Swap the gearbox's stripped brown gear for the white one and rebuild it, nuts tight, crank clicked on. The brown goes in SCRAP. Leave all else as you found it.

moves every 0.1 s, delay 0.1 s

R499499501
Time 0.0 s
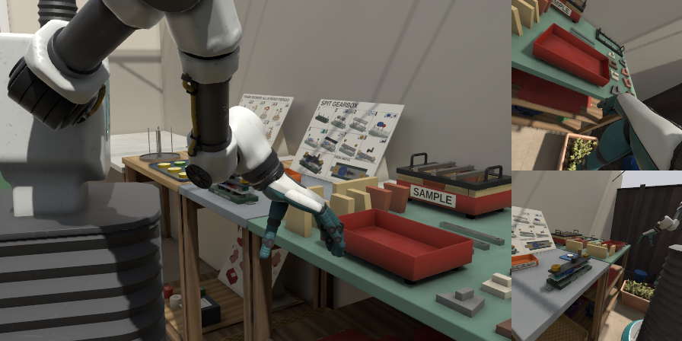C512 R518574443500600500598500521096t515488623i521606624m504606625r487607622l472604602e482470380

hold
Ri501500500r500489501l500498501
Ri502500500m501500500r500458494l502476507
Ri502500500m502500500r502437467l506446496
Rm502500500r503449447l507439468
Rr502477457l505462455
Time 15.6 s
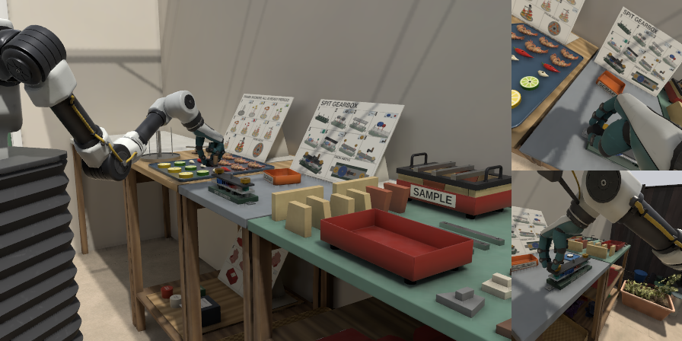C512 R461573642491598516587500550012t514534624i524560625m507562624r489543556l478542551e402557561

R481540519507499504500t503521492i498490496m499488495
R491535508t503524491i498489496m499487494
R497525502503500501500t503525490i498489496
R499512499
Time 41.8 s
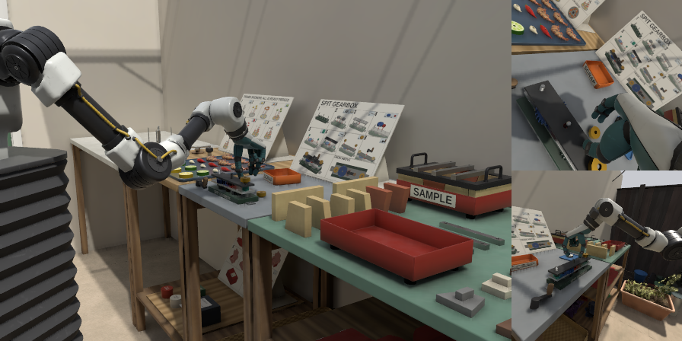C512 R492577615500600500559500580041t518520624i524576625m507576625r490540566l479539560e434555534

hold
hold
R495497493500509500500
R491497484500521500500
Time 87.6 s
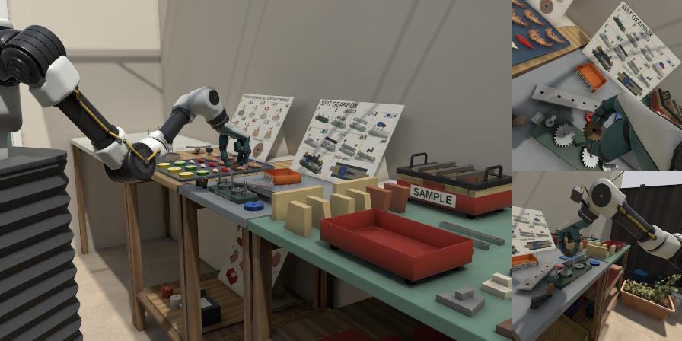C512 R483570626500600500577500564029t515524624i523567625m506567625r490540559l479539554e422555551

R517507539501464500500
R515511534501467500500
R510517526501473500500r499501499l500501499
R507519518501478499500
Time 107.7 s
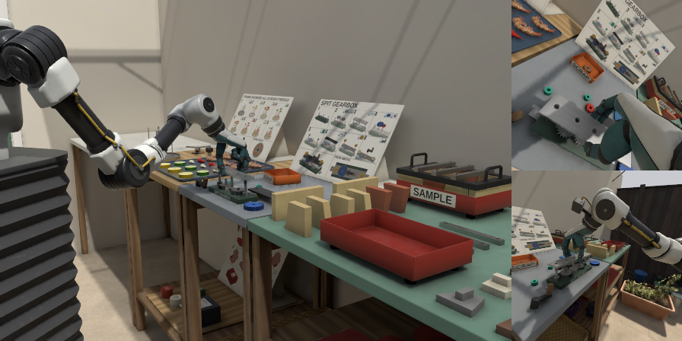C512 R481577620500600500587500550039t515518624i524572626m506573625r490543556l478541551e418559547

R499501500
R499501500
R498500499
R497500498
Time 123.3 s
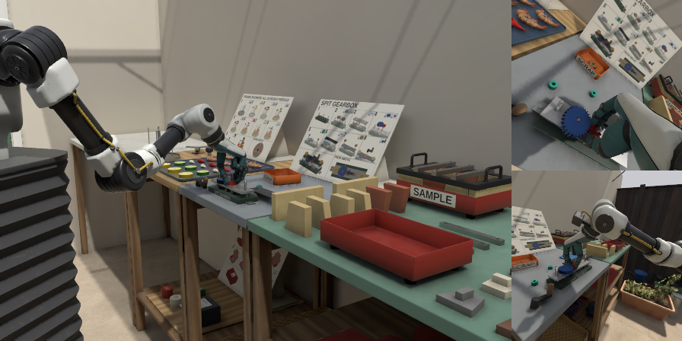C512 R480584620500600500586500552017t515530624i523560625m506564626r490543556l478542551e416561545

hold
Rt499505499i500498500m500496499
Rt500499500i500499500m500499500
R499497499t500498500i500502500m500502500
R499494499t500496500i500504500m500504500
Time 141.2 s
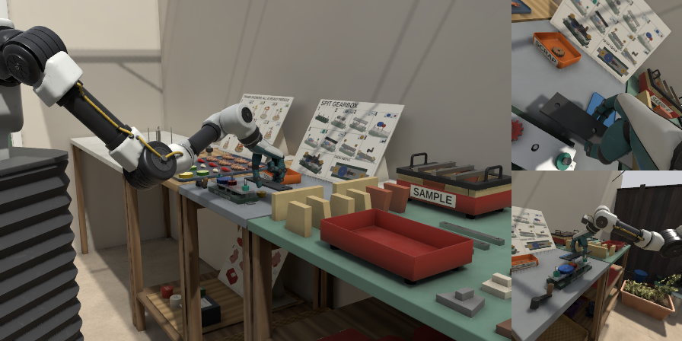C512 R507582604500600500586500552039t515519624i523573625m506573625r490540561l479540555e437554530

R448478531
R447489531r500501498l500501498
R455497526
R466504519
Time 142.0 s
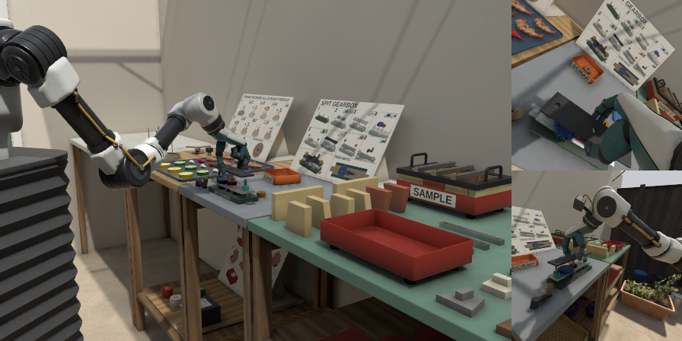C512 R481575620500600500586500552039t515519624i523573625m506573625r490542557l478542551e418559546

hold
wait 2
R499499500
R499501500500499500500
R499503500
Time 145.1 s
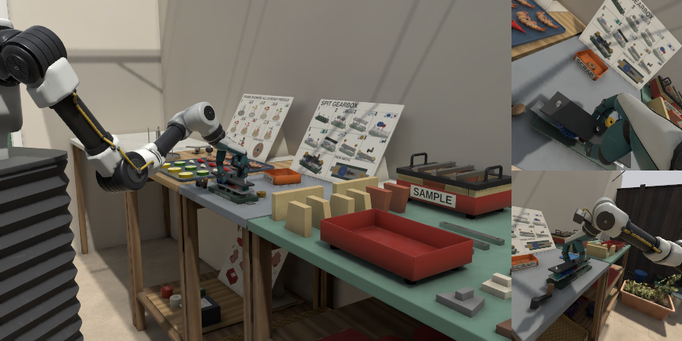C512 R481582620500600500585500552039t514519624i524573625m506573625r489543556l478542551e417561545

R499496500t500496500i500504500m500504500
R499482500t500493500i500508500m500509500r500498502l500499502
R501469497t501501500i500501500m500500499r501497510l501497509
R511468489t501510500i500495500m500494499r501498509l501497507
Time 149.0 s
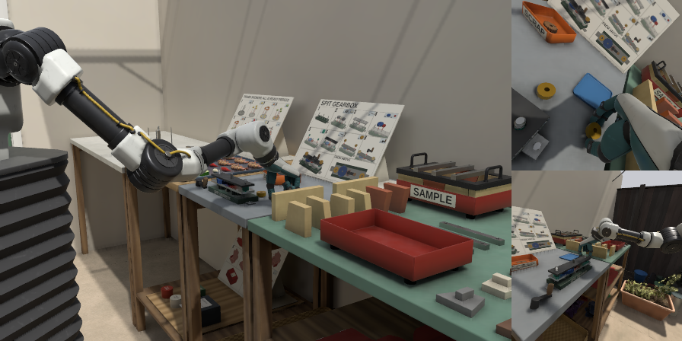C512 R517593590500600500581501558027t515523624i524564625m506567625r490540566l478539560e443552517

R494469502500492500500t501512498i499498499m500494498r500500497l501500497
R487457505500483500500t501508499i499499499m500496499
R476454510500474500500t500506499i500497499m500497499r500500497l501500497
R464459516500468500500t499499502i501498501m500498502r500500502l500500502
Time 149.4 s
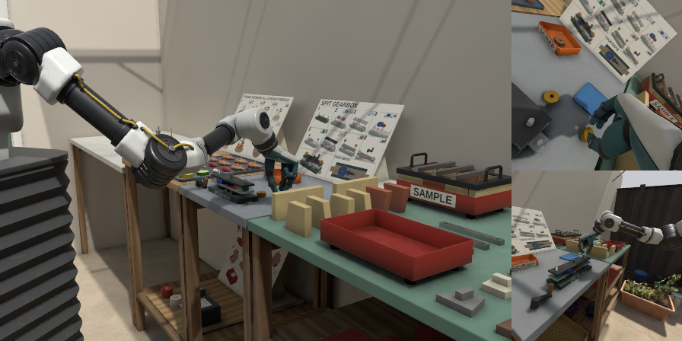C512 R515584591500600500575500566015t516532623i523562624m506562624r490540564l479539557e446549514

R455470520500467500500t499500501m500498501r500500503
R451482522500469501500t500501501i500498501m500497501
R455493520500474501500t500504500i500495500m500495500
R465502517501481501500i500495500m500495500
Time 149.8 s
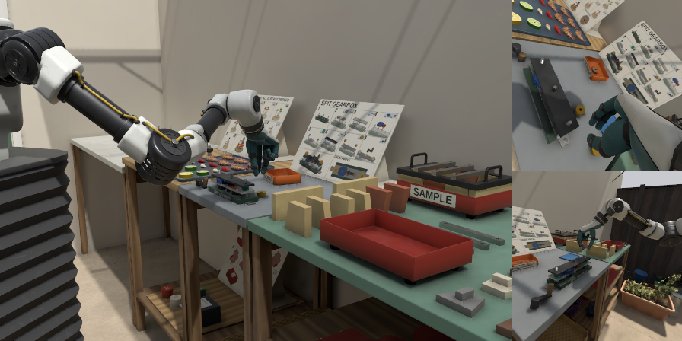C512 R501572598501600500543500590013t515532624i524560625m506560625r490540566l479539559e449545511

R478505511501489501500t500504500i500494500m500495500
R489503505500495500500t500504500i500494500m500495500
R495500501500498500500t500504500m500495500
Rt500504500
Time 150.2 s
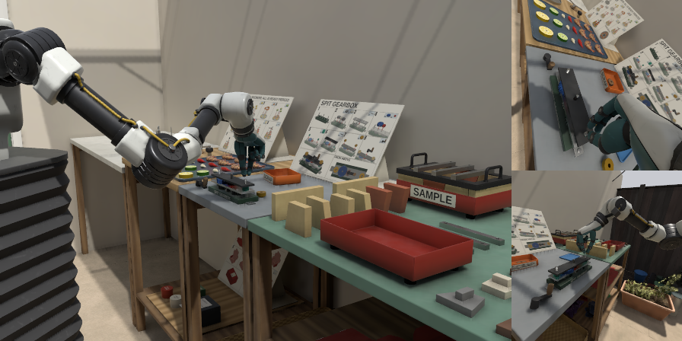C512 R491573602500600500526500597000t515538624i524552626m506553626r490540566l479539559e447548513

Rt500504501
R501497499t500495500i500507500m500508500
R510494494t500483500i501522501m500520500
R522491488t500480499i501521500m500521500
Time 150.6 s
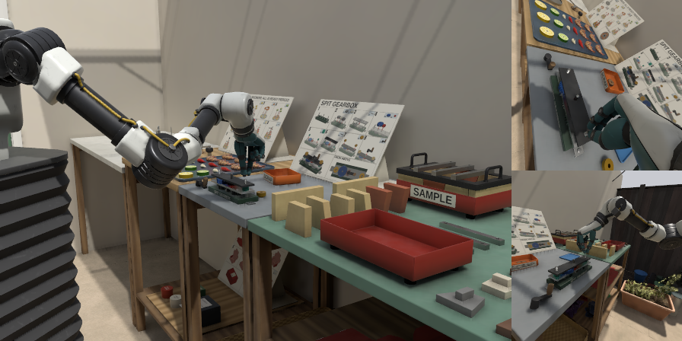C512 R492573602500600500526500597002t515538625i524554626m506555625r490540566l479539559e447548513

R535495482i499515500
R544502478i499506499m500506500
R545514477
R540522479
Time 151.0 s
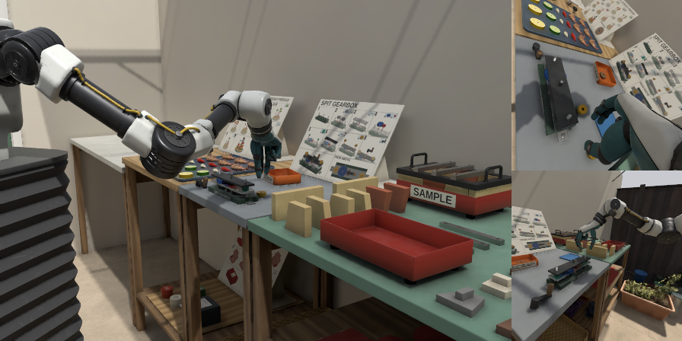C512 R505573596500600500526500597038t515520624i524573626m506573626r490540566l479539559e452542510

R527527486
R515525492
R504517497
hold
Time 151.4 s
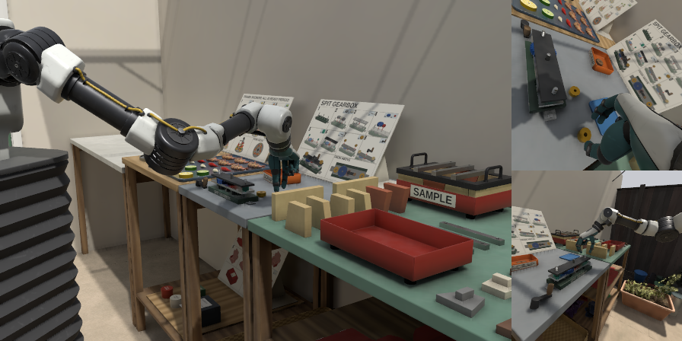C512 R515583591500600500526500597039t515520624i524574625m506573626r490540566l479539559e453540512

hold
hold
R499503500
R499509500
R499517500
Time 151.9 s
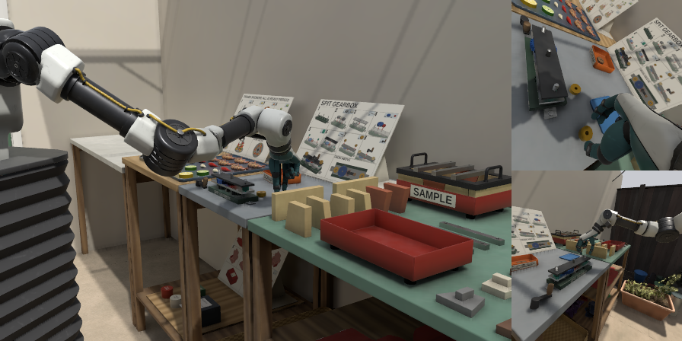C512 R516584591500600500526500597039t515520624i524574625m506573626r490540566l479539559e453541512

R499521499t500505500i500495500m500494500
R498517500
R499508500i500495500m500494500
R499500500t500503500i500495500m500494500
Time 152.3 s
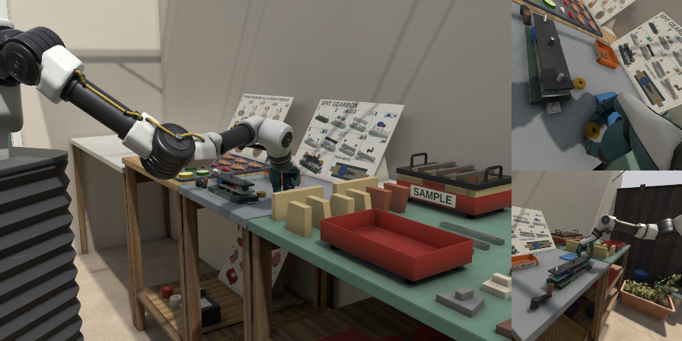C512 R516591591500600500526500597034t515522624i524571625m506570626r490540566l479539559e451543514

Rt500503500i500495500m500494500
Ri500495500m500494500
Rt500499500i500494500m500500499
Ri500494500
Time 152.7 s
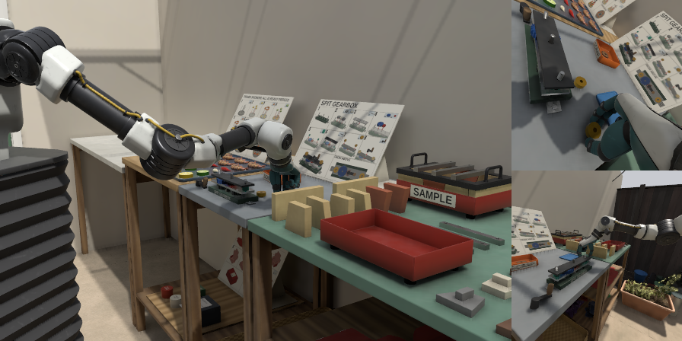C512 R516593591500600500526500597025t515525624i524565626m506564626r490540566l479539559e451543515

Rt500507499i499498499m500495498
Rt501514497i499497498m500492498r500500497l500500498
Rt501511498i499499499m500495499l501500497
R499497499t501512498i499497499m500494499r500500497
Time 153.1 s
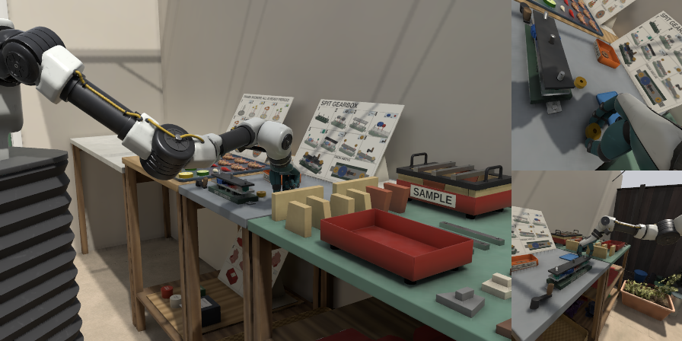C512 R516593591500600500526500597023t515525624i524563625m507562625r490540565l479539559e451543515

R498489500t501513497i499495498m499493497r500500497l501501497
R497479500r500500497
R492464503r500500497l500500498
R484454506t500512497r500500497l500500498
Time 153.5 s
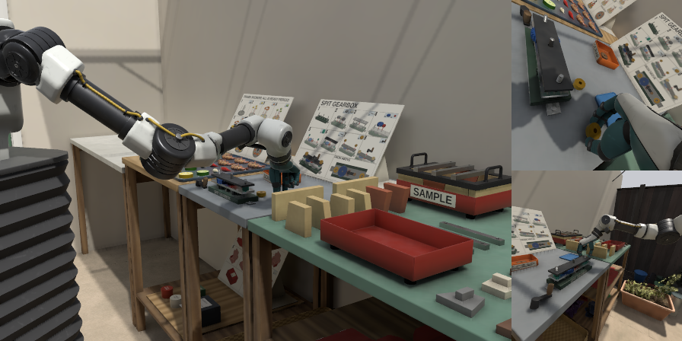C512 R516591591500600500526500597022t516526624i523563625m506563626r490540562l479540555e451543514

R471454513
R460462518t500514496m500492497r500501498l500501498
R454475522t500516496i499494499
R454486522t500517495i499493498m500491496r499501498
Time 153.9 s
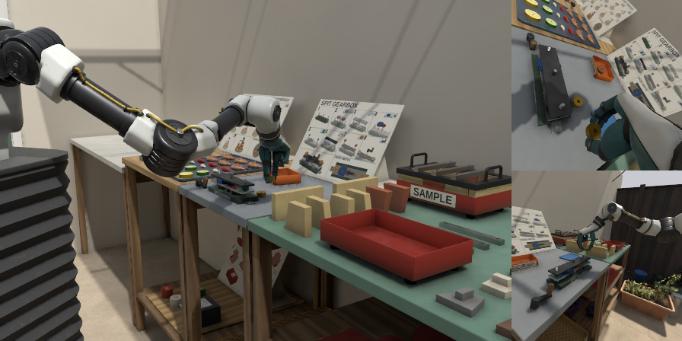C512 R509576594500600500526500597022t516526624i523563625m506562625r491540559l479540553e453541510

R463497518r499501499l500501499
R473503513
R486504507r500501499
hold
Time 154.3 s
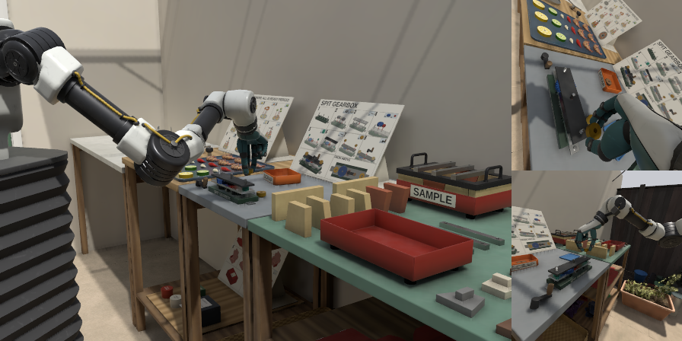C512 R493572602500600500526500597022t515526624i523562625m506562625r490541557l478541551e448547513

hold
hold
R498501499
R497504499
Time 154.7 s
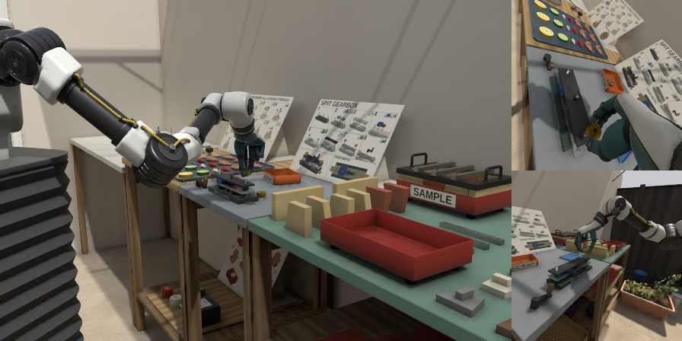C512 R491573603500600500526500597022t515526624i523562625m506562625r490542556l478542551e447548514

R497508499
R498508500
R499505500
hold
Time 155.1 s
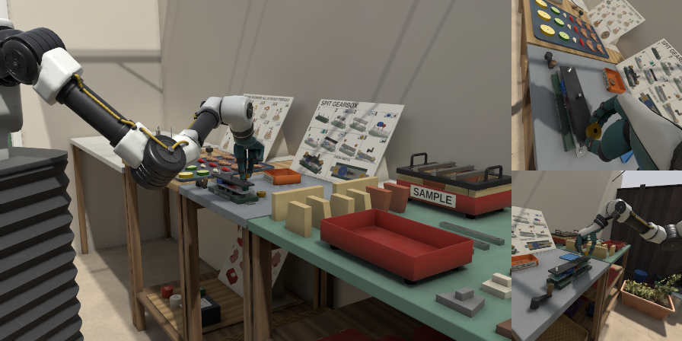C512 R491576603500600500526500597022t515526624i523562625m506562625r490542556l478542551e446549513

Ri500495499r500501499
hold
hold
R499496500
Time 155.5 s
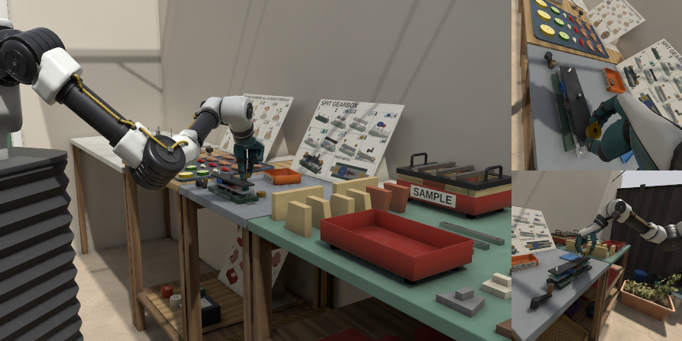C512 R491576602500600500526499597022t515526624i524562625m506562625r490543556l478542551e446549513

R499491500
R499490500
hold
hold
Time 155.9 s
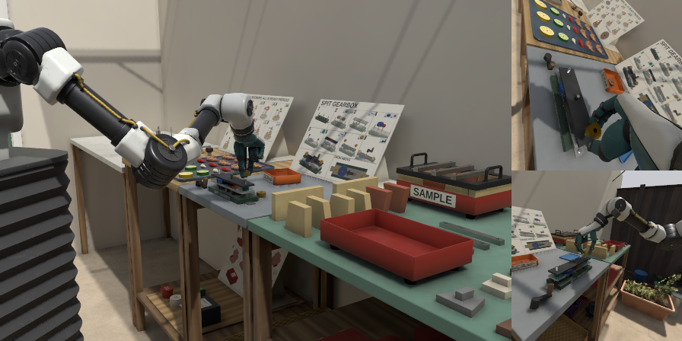C512 R491574602500600500526500597022t515526624i524562625m506562625r490543556l478542551e446549513

hold
hold
R500501500
R500504499
R499507499
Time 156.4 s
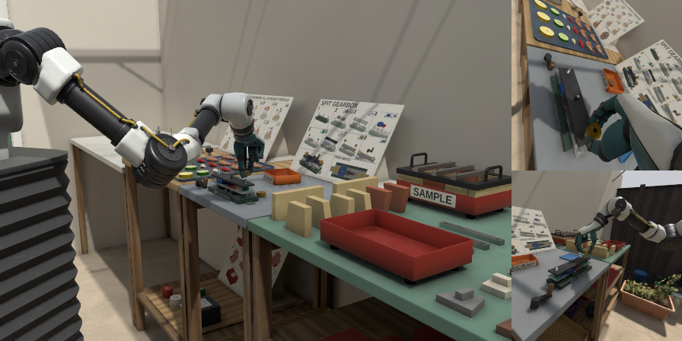C512 R491574602500600500526500597022t515526624i524562625m506562625r490543556l478542551e446548513

R499507499
R499504500
R499501500
hold
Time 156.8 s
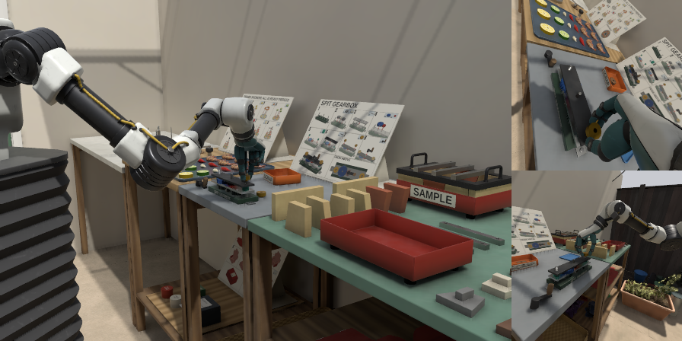C512 R491577602500600500526500597022t515526624i524562625m506562625r490543556l478542551e445549513

Rt501514497i499495499
Rt500512497i499497499m500492497
R498499499
R498501498
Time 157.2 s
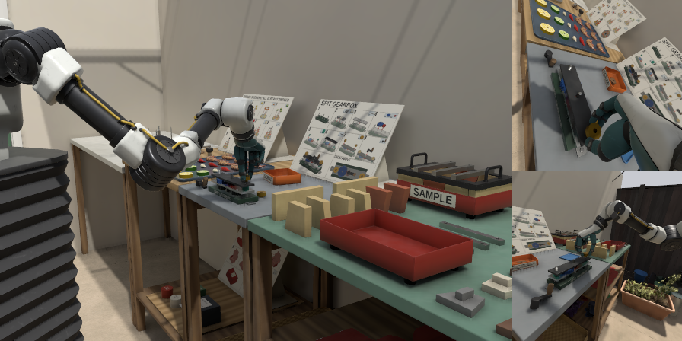C512 R491577602500600500526500597022t515526624i524562625m506562625r490543556l478542551e445549513

R498502498500506500500
R498501498500516500500
R498500499500531500500t501513497i499495499m499491497
R498499499499546500500t501515496i499494498m499489496
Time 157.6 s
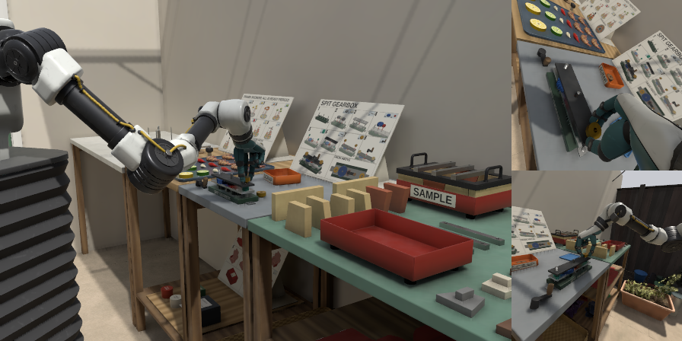C512 R491578602500600500537500593022t515526624i524563625m507563625r490543556l478542551e444551513

R498499499499557500500t502516496i499493498m499488495
R498499499500561500500
R498498499500561500500
R497498499500561500500t501516496
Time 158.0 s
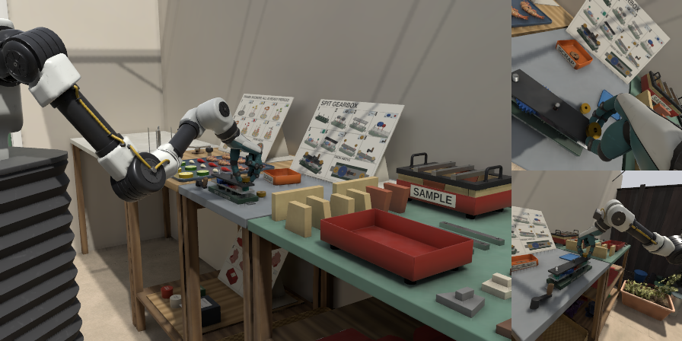C512 R491578602500600500584500555022t515527624i524563625m506563625r490543556l478542551e432560525

R497498500499556500500t500508498i499497499m500494498
R497498500499545500500t499500500i499500500m500499500
R501497499499530500500t500498500i500502500m500502500
R508497496t501496500i500504500m500504500
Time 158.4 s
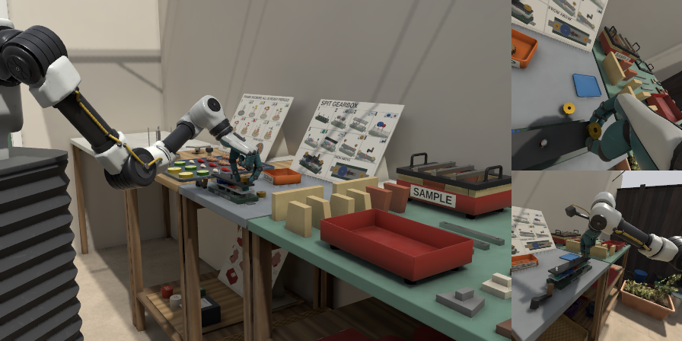C512 R491578602500600501598500482024t515526624i524564626m506564626r490543556l478542551e422559544

R514498498500506500500t501490500i500513500m500512500r500499502l500499502
R517498504500501500500t501491500i500511500m500511500r500498506l500499504
R517498507t501495500r500499504l500499503
R518498503r500499503l501499505
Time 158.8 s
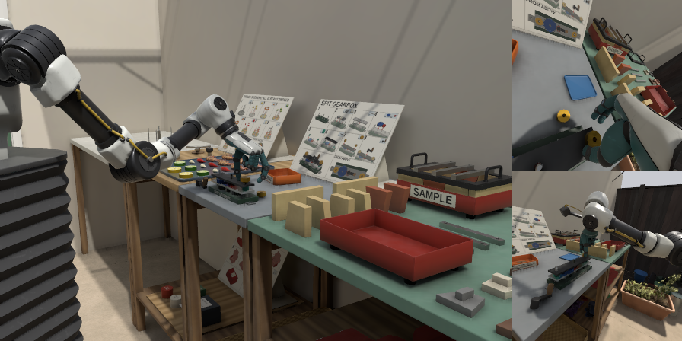C512 R496578603499600500597501474050t514510624i524575625m506575626r490541559l478541554e425555548

R516498495t502505500r500499505
R513498486t500508499l501499504
R504498480t497511499r500500504l500500502
R495498477t493513499l500500501
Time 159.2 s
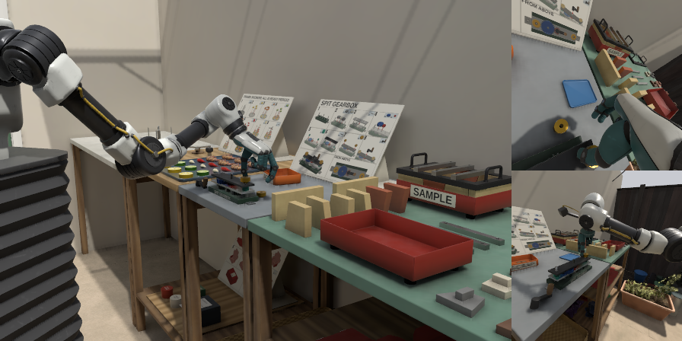C512 R502578602500600500597501474054t523507624i524576625m506576625r490540565l479539559e428553548

R487498481t490513500
R482498488t483513500
R481498497t476510500
R484499505t472505500
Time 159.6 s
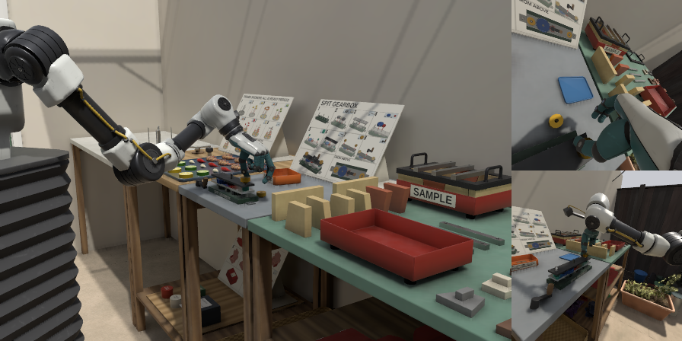C512 R498578599500600501596500473041t536520623i524576625m506576625r490540566l479539559e427556544

R489499506t469499500
R493499502t470498499
Rt475503497
Rt486505497
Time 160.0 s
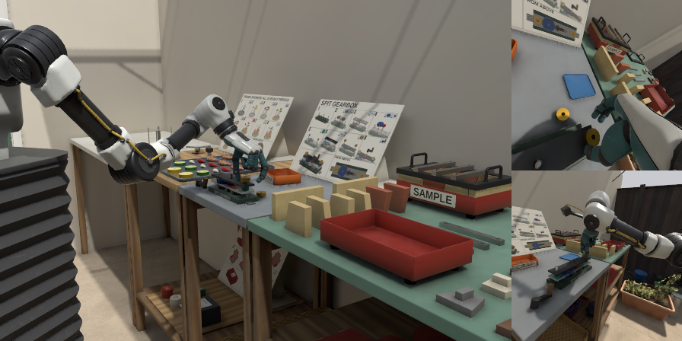C512 R494578601500600500596500473046t508515624i524576625m506576625r490540566l479539559e424556547

R501499500t495503499
Rt510499502
Rt515498503
R497497501t515499502
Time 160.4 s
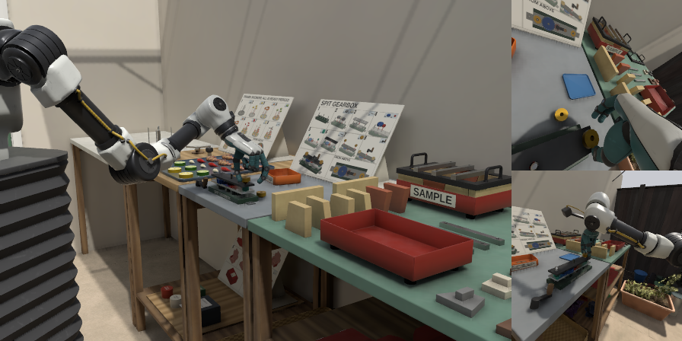C512 R495578601500600500597500474044t502518623i524576625m506576625r490540566l479539559e424556546

R498497503t515501501
R499498503t513503501
Rt510504500
Rt507505500
